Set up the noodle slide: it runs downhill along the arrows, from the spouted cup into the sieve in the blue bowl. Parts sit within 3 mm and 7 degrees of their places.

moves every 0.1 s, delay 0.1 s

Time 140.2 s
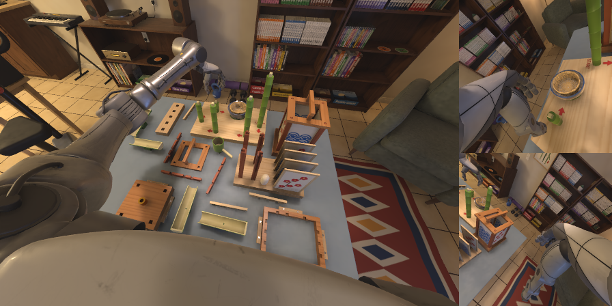C555 R635543315500600500503500600104t509490633i525612635m506613635r489613631e661538218 L486616433502600501422502437067t512491634i525408636m506407635r489407631e425579341 E512555

R499480498e500479500 L499481499e503481501
R499482498e500479500 L499481499e503482501
R498482499e500479500 L499481498e503482501
R498481499e500479500 L499481498e503481500
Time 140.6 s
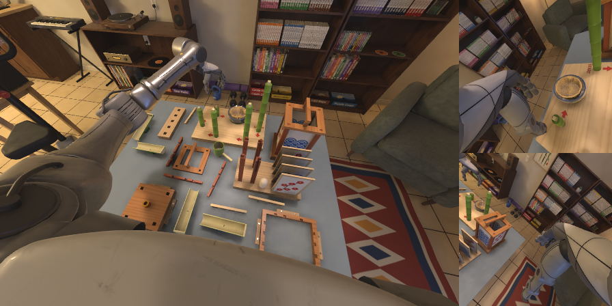C555 R635543315500600500503500600104t509490633i525612635m506613635r489613631e661538218 L486616433502600501422502437067t512491634i525408636m506407635r489407631e425579341 E512555

R498478498e500476500 L499479499e503479501
R499479498e500477500 L499480499e503480501
R499480499e500478500 L499480499e503480501
R499481499e500478500 L499481499e503481501
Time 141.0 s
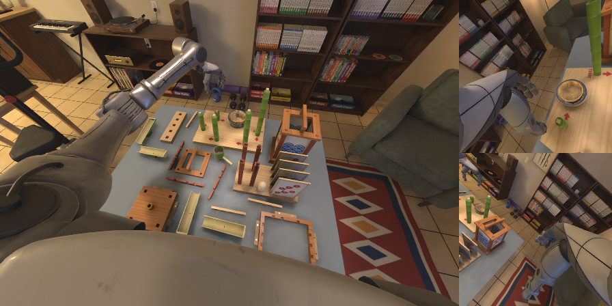C555 R635543315500600500503500600104t509490633i525612635m506613635r489613631e661538218 L486616433502600501422502437067t512491634i525408636m506407635r489407631e425579341 E512555

R498481499e500479500 L498481499e503481501
R498481498e500479500 L498481499e503481501
R498481498e500479500 L499481499e504481501
R499482498e500479500 L499482499e504481501
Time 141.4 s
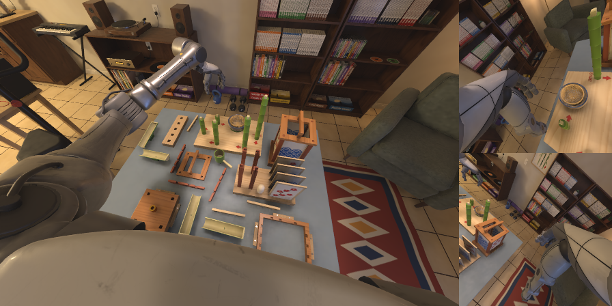C555 R635543315500600500503500600104t509490633i525612635m506613635r489613631e661537218 L486616433502600501422502437067t512491634i525408636m506407635r489407631e424578341 E512555

R499484499e500481500 L499484499e504482500
R498489499e500486500 L499490498e504487500
hold
L499499499
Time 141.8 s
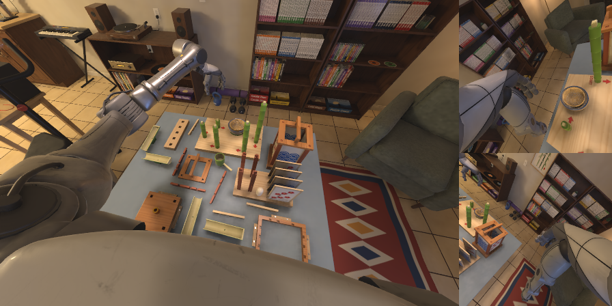C555 R635545315500600500503500600104t509490633i525612635m506613635r489613631e661539218 L486617433502600501422502437067t512491634i525408636m506407635r489407631e425580341 E512555

hold
hold
hold
L499500489500504500500
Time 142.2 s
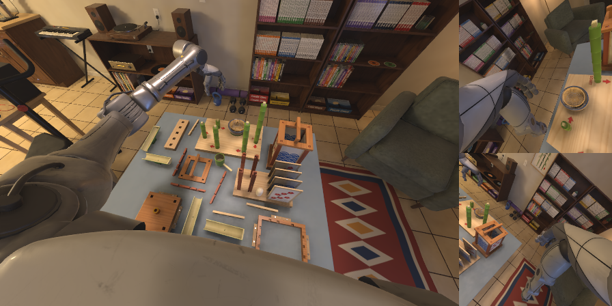C555 R635545315500600500503500600104t509490633i525612635m506613635r489613631e661539217 L486618433502600501422502437067t512491634i525408636m506407635r489407631e425580341 E512555

L500502478500509500500
L500504469500514500500
L501505462500517499500
L501506459500519499500
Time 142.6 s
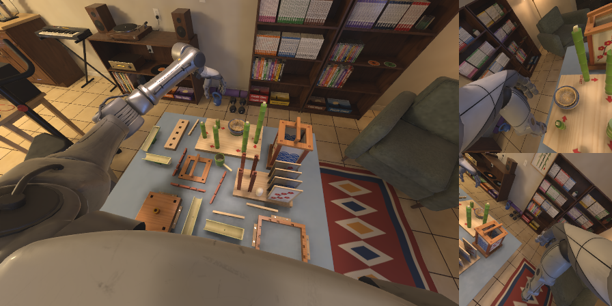C555 R635545315500600500503500600104t509490633i525612635m506613635r489613631e661539217 L486619427501600501417502444067t512491634i525408636m506407635r489407631e420582338 E512555

L501506459499519500500
L502506459499519500500
L502506458499519500500
L502506458499519500500
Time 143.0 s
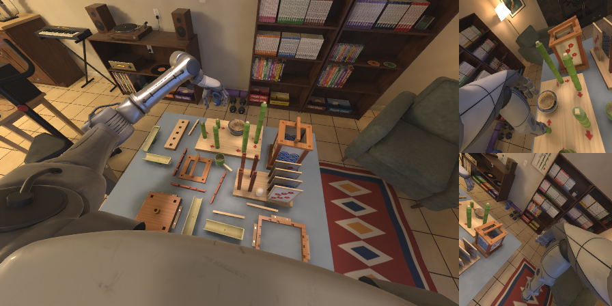C555 R635545315500600500503500600104t509490633i525612635m506613635r489613631e661539218 L488622408502600501404502473067t512491634i525408636m506407635r489407631e412587333 E512555

R499499498 L502506459499519500500
L502507459499520500500
L502506459499520500500
L502506458498519500500
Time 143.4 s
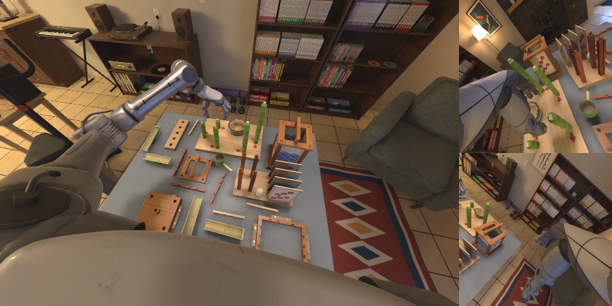C555 R635545315500600500503500600104t509490633i525612635m506613635r489613631e661540218 L489625392501600501400501497067t512491634i525408636m506407635r489407631e407589329 E512555

L502506459499519500500
L502507459499519500500
L502506459499519500500
L502506458499519500500
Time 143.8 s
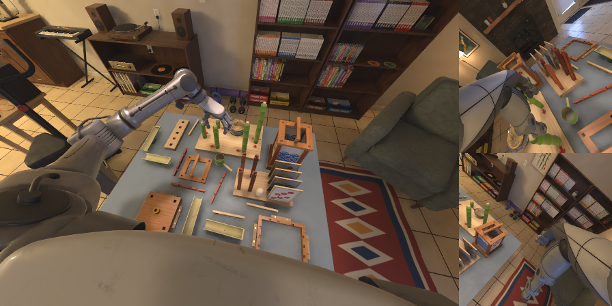C555 R635545315500600500503500600104t509490633i525612635m506613635r489613631e661539218 L491628373501600500404501529067t512491634i525408636m506407635r489407631e403592325 E512555

L502506458499519500500
L502507459499519500500
L502507459499519500500
L501506459499519500500
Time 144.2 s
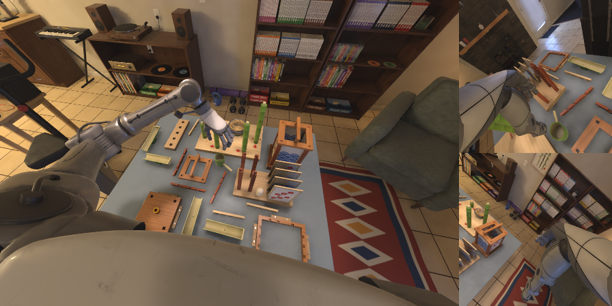C555 R635545315500600500503500600104t509490633i525612635m506613635r489613631e661539218 L492631355501600500416501555067t512491634i525408636m506407635r489407631e402594323 E512555

L502506459499519500500
L502507459500519500500
L502509458500519500500
L502513458499519500500
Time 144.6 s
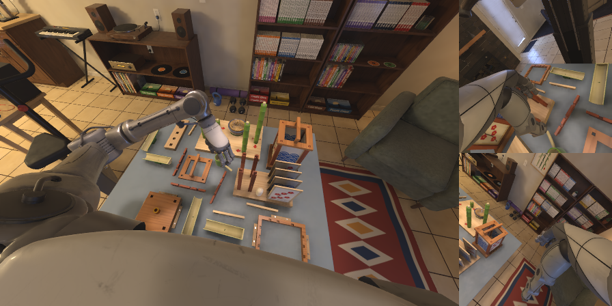C555 R635545315500600500503500600104t509490633i525612635m506613635r489613631e661539218 L493635338500600500435500576067t512491634i525408636m506407635r489407631e402596322 E512555

L502518459499519500500
L502520460500519500500
L502521460500519500500
L501521460499518500500
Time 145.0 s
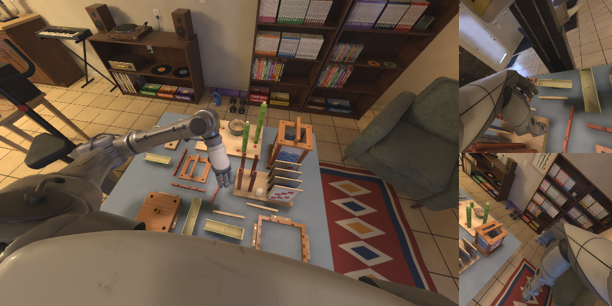C555 R635545315500600500503500600104t509490633i525612635m506613635r489613631e661539218 L495642320500600500460500592067t512491634i525408636m506407635r489407631e406602320 E512555

L502520459499518500500
L502520459500518500500
L502520459500518500500
L501520459500519500500
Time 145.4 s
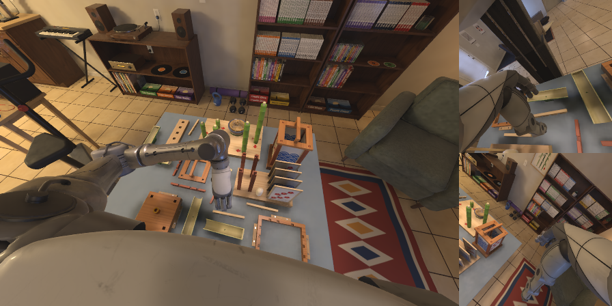C555 R635545315500600500503500600104t509490633i525612635m506613635r489613631e661539218 L496652303500600500487500599067t512491634i525408636m506407635r489407631e411609318 E512555

L501521460500519500500
L501522462500517500500
L502522466500515499500e518507501
L501522478500510499500e513501504
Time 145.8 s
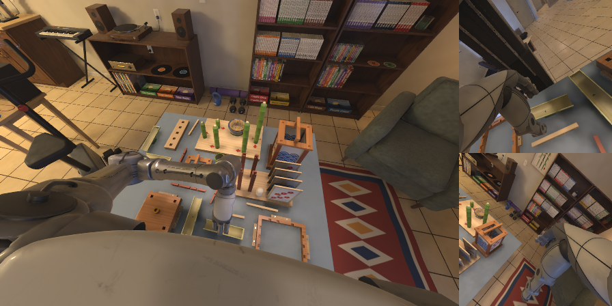C555 R635545315500600500503500600104t509490633i525612635m506613635r489613631e661539218 L497661285500600500515500599067t512491634i525408636m506407635r489407631e419616314 E512555

L499520490500505500500
L498512497
hold
hold
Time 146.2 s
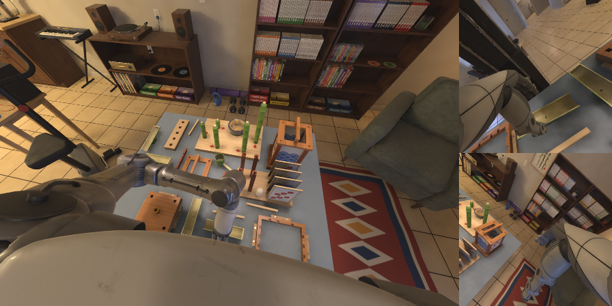C555 R635545315500600500503500600104t509490633i525612635m506613635r489613631e661539218 L498670280500600501525500597067t512491634i525408636m506407635r489407631e423617315 E512555

hold
L499509500t500497500i500501500m500502500r500502500
L500519500499499499500t501494500i500505500m500505500r500505500
L499523499
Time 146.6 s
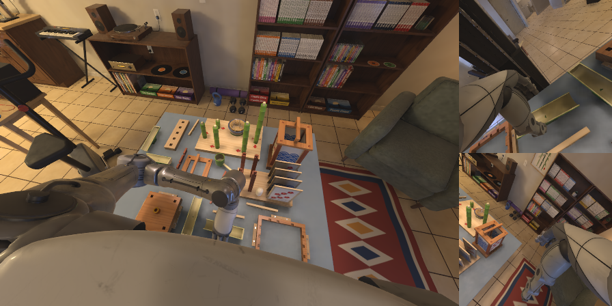C555 R635545315500600500503500600104t509490633i525612635m506613635r489613631e661539218 L498671280500600501524500597066t512490634i525408636m506407635r489407631e423618314 E512555

L499522499500500500500t501495500i500505500m500505500r500505500
L499517499t501496500i500505500m500505500r500505500
L499510499i500505500m500505500r500505500
L499505499t501497500i500505500m500505500r500505500
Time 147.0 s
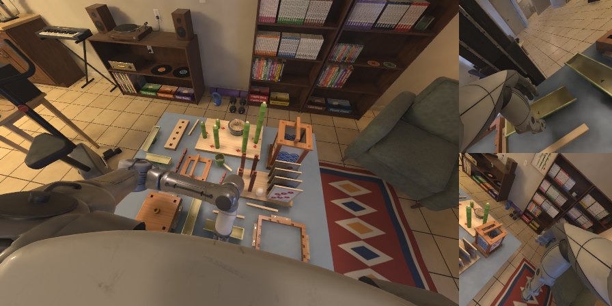C555 R635545315500600500503500600104t509490633i525612635m506613635r489613631e661539218 L498681280500600499524501597054t513484634i525414636m506414635r489413631e423620311 E512555

Lt501496500i500505500m500505500r500505500
Li500506500m500505500r500505500
L499499500t501496500i500506500m500505500r500505500
Lt501496500i500506500m500505500r500505500
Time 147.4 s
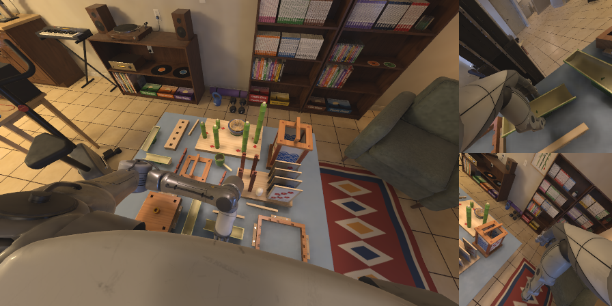C555 R635545315500600500503500600104t509490633i525612635m506613635r489613631e661539218 L498682280500600500524500597043t514480634i525421636m506420635r489420631e423620311 E512555

Li500506500m500505500r500505500
Lt500501500i499501500m500505500r500505500
Lt500498500i499502499m501500500r500505500
Lt501488498i499506498m500501499r500501500
